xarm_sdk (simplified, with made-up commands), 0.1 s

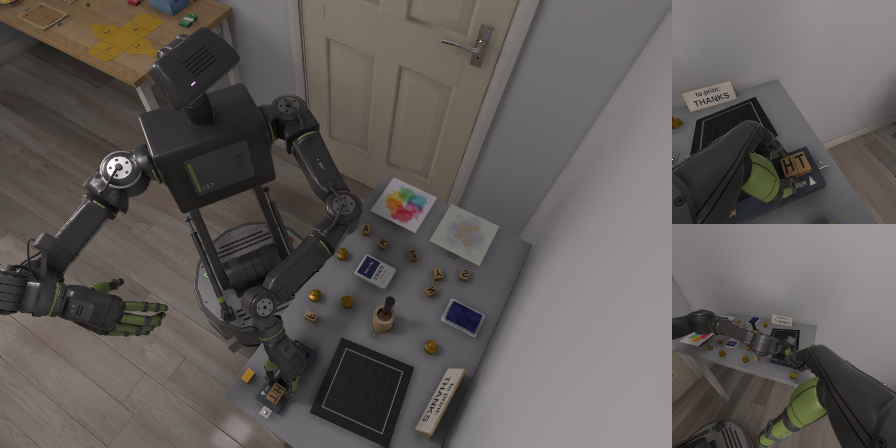R 403 -255 294, -32 51 -80, 85 53 0, 96, tips 15 -12 123, 21 106 124, 4 106 125, -13 107 122, -28 104 102. L 623 -74 34, 24 -37 -90, -85 -52 -1, 18, tips 16 -24 124, 15 -68 126, 7 -45 62, -10 -43 56, -22 -42 51. Base. Camera 895 -56 1113, -49 23 -84, 44 90 0
right.set_servo_cartesian([403.3, -255.3, 293.9, 179.8, -36.9, 122.4])
right.set_gripper_position(850)
right.move_thumb(14.9, -12.1, 123.1)
right.move_index(21.1, 105.7, 124.2)
right.move_middle(3.9, 106.3, 125.3)
right.move_ring(-12.5, 106.7, 121.6)
right.move_little(-28.1, 104.4, 102.2)
left.set_servo_cartesian([623.2, -74.3, 34.0, -179.4, -26.1, -58.7])
left.set_gripper_position(157)
left.move_thumb(15.6, -23.7, 124.1)
left.move_index(14.8, -67.8, 125.6)
left.move_middle(6.6, -45.1, 62.2)
left.move_ring(-10.4, -42.5, 55.8)
left.move_little(-21.9, -41.8, 51.1)
base.move(0.0, 0.0, 0.0)

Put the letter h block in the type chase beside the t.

right.set_servo_cartesian([403.3, -255.4, 293.8, 179.8, -36.9, 122.4])
right.move_thumb(14.9, -12.0, 123.1)
left.set_servo_cartesian([623.2, -74.9, 37.7, -179.4, -26.1, -58.7])
left.set_gripper_position(306)
left.move_thumb(14.6, -9.7, 124.2)
left.move_index(14.8, -81.8, 125.6)
left.move_middle(6.6, -43.1, 69.2)
left.move_ring(-10.4, -41.5, 59.8)
left.move_little(-20.9, -39.8, 54.2)
